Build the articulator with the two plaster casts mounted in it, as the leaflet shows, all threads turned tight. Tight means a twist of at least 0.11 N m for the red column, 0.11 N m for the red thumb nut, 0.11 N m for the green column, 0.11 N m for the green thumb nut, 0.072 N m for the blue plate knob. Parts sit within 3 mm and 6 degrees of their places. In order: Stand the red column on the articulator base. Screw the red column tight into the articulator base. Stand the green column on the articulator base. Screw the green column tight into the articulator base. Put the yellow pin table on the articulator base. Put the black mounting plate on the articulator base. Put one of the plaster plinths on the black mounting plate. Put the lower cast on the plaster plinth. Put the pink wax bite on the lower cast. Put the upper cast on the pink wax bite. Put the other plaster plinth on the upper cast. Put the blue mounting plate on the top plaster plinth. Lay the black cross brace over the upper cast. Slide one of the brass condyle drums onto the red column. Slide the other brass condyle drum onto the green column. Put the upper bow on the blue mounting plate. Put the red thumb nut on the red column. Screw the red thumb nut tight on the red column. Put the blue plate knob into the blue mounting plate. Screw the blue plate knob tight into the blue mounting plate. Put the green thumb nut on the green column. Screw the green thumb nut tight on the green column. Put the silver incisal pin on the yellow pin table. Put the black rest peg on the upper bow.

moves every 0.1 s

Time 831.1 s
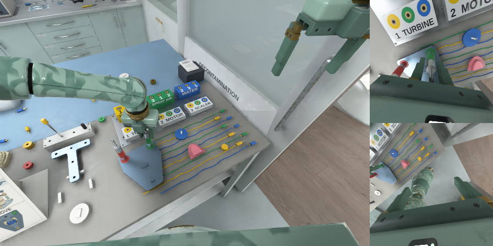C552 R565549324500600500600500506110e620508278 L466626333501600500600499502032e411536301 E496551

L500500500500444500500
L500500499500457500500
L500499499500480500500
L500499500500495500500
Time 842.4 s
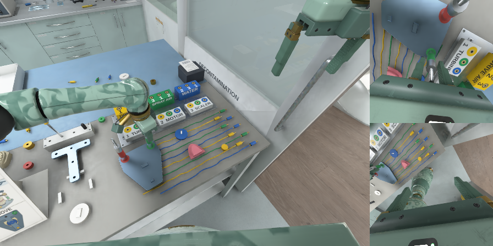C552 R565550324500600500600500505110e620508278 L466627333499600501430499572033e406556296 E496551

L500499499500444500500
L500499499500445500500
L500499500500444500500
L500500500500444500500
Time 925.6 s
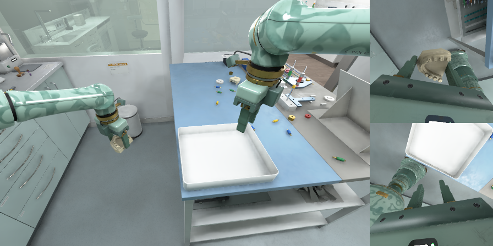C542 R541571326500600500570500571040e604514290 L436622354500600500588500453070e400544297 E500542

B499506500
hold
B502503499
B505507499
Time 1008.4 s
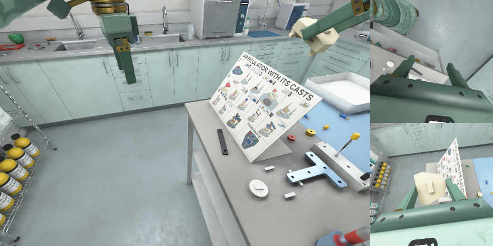C542 R567519337468564570591500542069e630527263 L465545343500600500453500588082e415516298 E500542

B498498475
B497498464
B496498455
B495498447
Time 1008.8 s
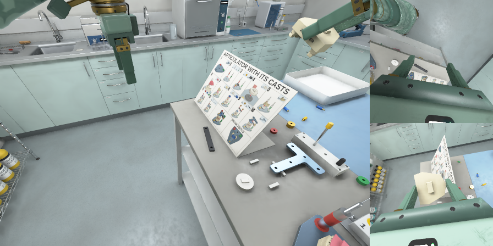C542 R567519337468564570591500542069e630527263 L465545343500600500453500588082e415516298 E500542

B495498440
B494497433
B494497429
B493497425
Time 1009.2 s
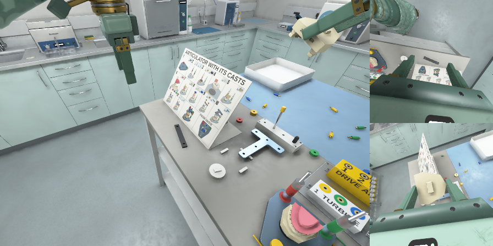C542 R567519337468564570591500542069e630527263 L465545343500600500453500588082e415516298 E500542

B493497422
B493496422
B493496424
B493497424
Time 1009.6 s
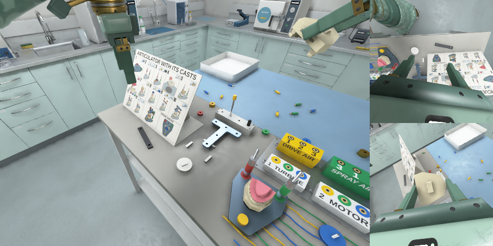C542 R567519337468564570591500542069e630527263 L465545343500600500453500588082e415516298 E500542

B494497429
B495497434
B495497441
B495498448
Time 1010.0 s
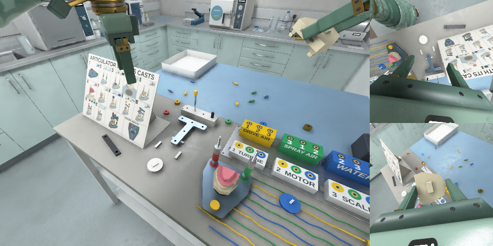C542 R567519337468564570591500542069e630527263 L465545343500600500453500588082e415516298 E500542

B496498457
B497498465
L499500500 B498499475
B499500486
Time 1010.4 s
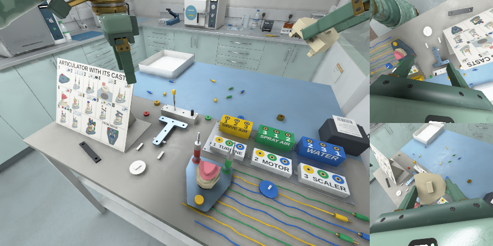C542 R567519337468564570591500542069e630527263 L465545343500600500453500588082e415516298 E500542

hold
hold
hold
hold
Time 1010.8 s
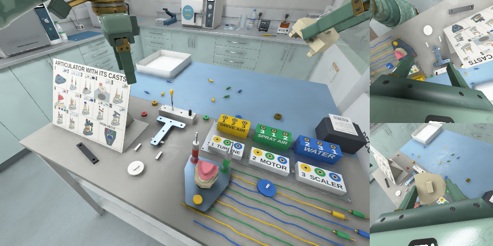C542 R567519337468564570591500542069e630527263 L465545343500600500453500588082e415516298 E500542

R495505503
R487513507
R477524514
R469533518
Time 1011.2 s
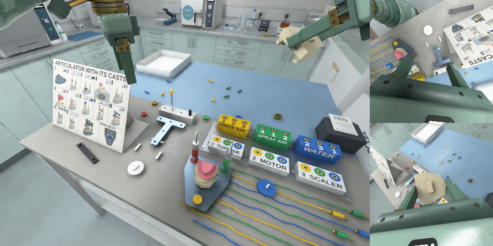C542 R562525341468564570591500542069e628529267 L465545343500600500453500588082e415516298 E500542

R463539517
R461542514
R460543507
R460542500500498498500
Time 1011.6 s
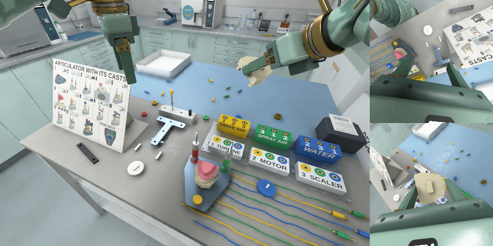C542 R545543347468564570591500542069e622534277 L465545343500600500453500588082e415516298 E500542

R467536494501490487500
R475529489502480475500
R482523487502473468500
R486519487501470465500
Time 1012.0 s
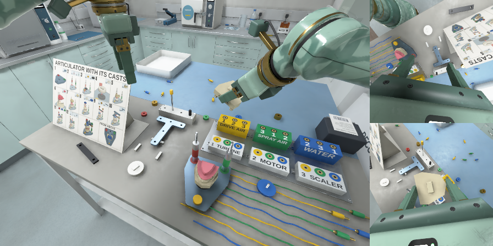C542 R533558344473573563572471564069e614535286 L465545343500600500453500588082e415516298 E500542

R489516486500469466500
R490514486499467467500
R491513485497465468500
R492511485496465470500
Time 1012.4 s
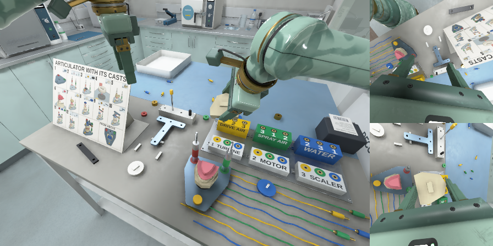C542 R528565338485585550510451586069e605531292 L465545343500600500453500588082e415516298 E500542

R492510485495464472500
R493511485493463473500
R493511485491462475500
R493510485490461477500
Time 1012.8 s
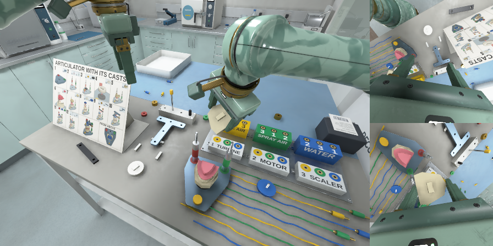C542 R525570332498593536444470577069e596529297 L465545343500600500453500588082e415516298 E500542

R493510485489460479500
R494511485488460480500
R494511486487461482500e479507509
R494512486485460483500e477509509
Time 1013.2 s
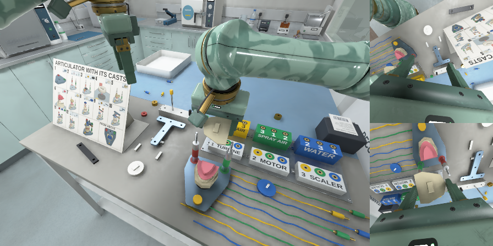C542 R522575325511597520405504531069e587530302 L465545343500600500453500588082e415516298 E500542

R494513486483459485500e477510508
R494513486482459486500e477509507
R494513487481460489500e479502505
R495515487479460490500e478497504
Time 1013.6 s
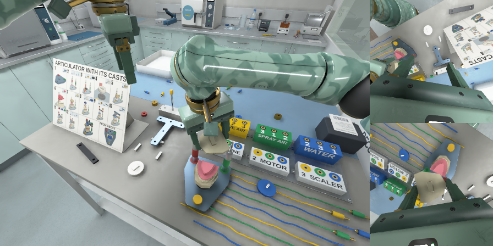C542 R519581319525597504409524465069e577533305 L465545343500600500453500588082e415516298 E500542

R495517487478460492500e479497503
R496518489477462494500e478500503
R497519491478466496500e482503502
R499520493480471497500e484508502
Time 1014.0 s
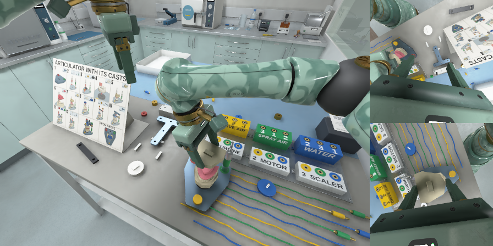C542 R517590315537592488447511416069e567533306 L465545343500600500453500588082e415516298 E500542

R500516497488482499500e491508501
R500512498494491500500e495507501
R500506499e499502500
Re499501500
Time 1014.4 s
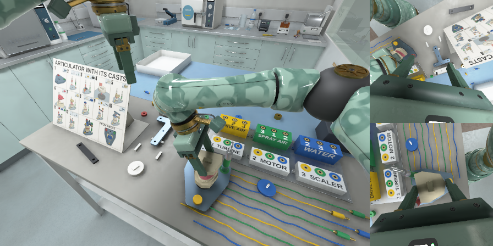C542 R517596314541590484463500407069e565536306 L465545343500600500453500588082e415516298 E500542

hold
R500499499
hold
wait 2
R501502501500501501500
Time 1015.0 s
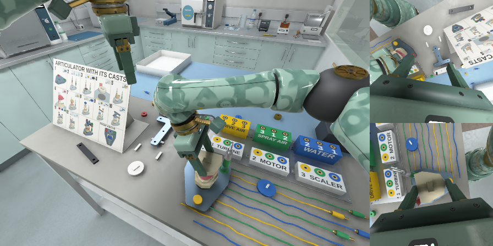C542 R517596314540590484463500407069e565536306 L465545343500600500453500588082e415516298 E500542

R501506502500501502500
R501508501500501502500
R500507500
R500507499
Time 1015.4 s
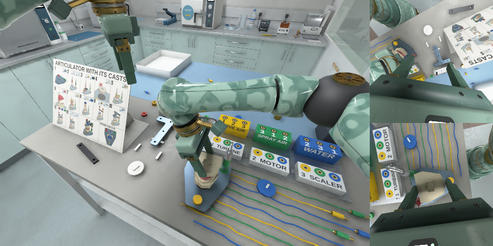C542 R518599315538591484462499408069e566540306 L465545343500600500453500588082e415516298 E500542

R500507499
R500505500
R500503500
hold
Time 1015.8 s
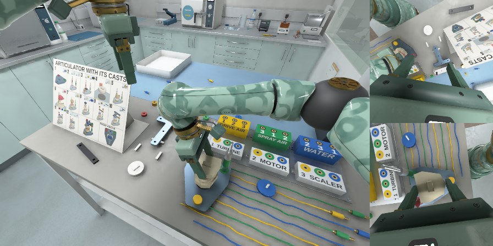C542 R518601315538591484462499408069e566542306 L465545343500600500453500588082e415516298 E500542

hold
R500502499500500500500
hold
R501502500500500500513
